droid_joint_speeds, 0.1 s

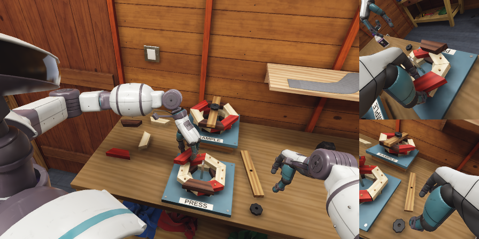R joints 94 72 -93 107 94 -44 11, 645 -314 181, -11 23 -97, 91 42 0, 39, tips 22 17 153, 21 99 154, 8 54 93. L joints 72 41 -71 100 96 -66 -44, 610 47 105, 0 0 -100, 8 100 0, 18, tips 22 -31 153, 23 -84 154, 9 -56 79. Torso joints 558. Base. Camera 3 -376 839, 63 49 -60, 62 -78 1

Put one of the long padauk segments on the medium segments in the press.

[0.00, 0.00, 0.00, 0.00, 0.00, 0.00, 0.00, 0.67, 0.000, 0.000, 0.000, 0.000, 0.000, 0.000, 0.000, 0.000, 0.000, -0.02, 0.00, 0.00, -0.01, -0.01, 0.01, -0.02, 0.97, 0.000, 0.000, 0.000, 0.000, 0.000, 0.000, 0.000, 0.000, 0.000, 0.000, 0.000, 0.000, 0.00]
